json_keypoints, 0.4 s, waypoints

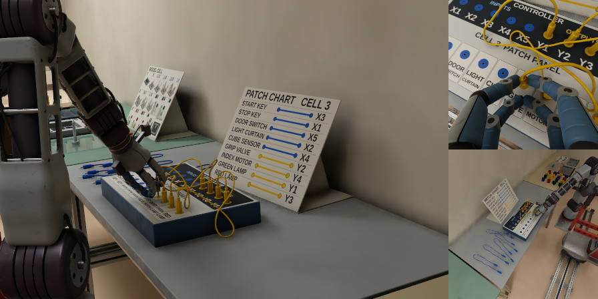R 636 351 87, 49 26 -83, 46 -89 0, 7, tips 18 -10 146, 18 13 146, -18 5 147, -18 -5 147. Base. Camera 203 -1000 510, 42 88 -23, 90 -44 -6
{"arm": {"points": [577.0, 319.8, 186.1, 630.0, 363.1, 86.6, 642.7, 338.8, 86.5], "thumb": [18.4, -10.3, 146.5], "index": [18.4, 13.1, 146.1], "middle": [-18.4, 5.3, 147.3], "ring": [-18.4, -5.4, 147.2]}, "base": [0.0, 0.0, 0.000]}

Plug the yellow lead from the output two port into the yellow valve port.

{"arm": {"points": [577.1, 319.9, 179.5, 631.7, 360.0, 80.0, 641.0, 342.3, 80.0], "thumb": [18.4, 0.2, 141.9], "index": [18.4, -1.7, 140.3], "middle": [-18.4, -12.1, 138.4], "ring": [-18.4, 11.9, 138.4]}}
